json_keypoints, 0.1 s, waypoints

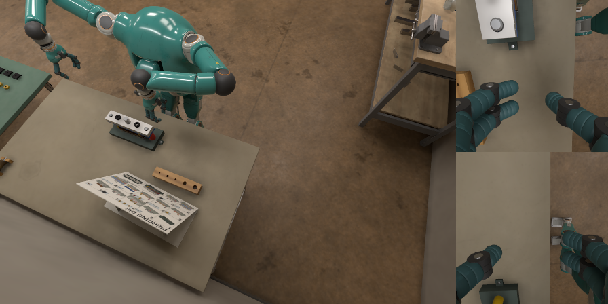R 290 -373 1069, 0 0 -100, -100 0 0, 62, tips 0 -40 145, 12 39 147, -12 39 147. L 364 189 1083, 0 0 -100, -99 14 0, 27, tips 0 22 145, 12 -22 147, -12 -21 146. Base. Camera 780 714 1983, -36 -17 -92, -37 93 -2
{"right": {"points": [289.8, -372.9, 1189.1, 331.1, -372.8, 1069.1, 248.9, -372.8, 1069.0], "thumb": [0.0, -40.2, 145.3], "index": [11.5, 39.1, 146.8], "middle": [-11.5, 39.1, 146.9]}, "left": {"points": [363.2, 189.1, 1203.2, 340.3, 192.3, 1083.2, 386.7, 185.9, 1083.3], "thumb": [0.0, 22.5, 145.0], "index": [11.5, -21.9, 146.7], "middle": [-11.5, -21.2, 146.1]}, "base": [0.0, 0.0, 0.000]}

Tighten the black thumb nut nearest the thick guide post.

{"right": {"points": [290.6, -373.2, 1188.4, 331.3, -372.7, 1068.2, 248.6, -372.8, 1068.6], "thumb": [0.0, -39.9, 145.4], "index": [11.5, 39.5, 146.8], "middle": [-11.5, 39.5, 146.9]}, "left": {"points": [351.7, 214.9, 1213.6, 328.4, 218.9, 1093.6, 375.2, 212.2, 1093.6], "thumb": [0.0, 22.7, 145.1], "index": [11.5, -22.1, 146.6], "middle": [-11.5, -21.5, 146.2]}, "base": [0.3, 0.0, 0.001]}
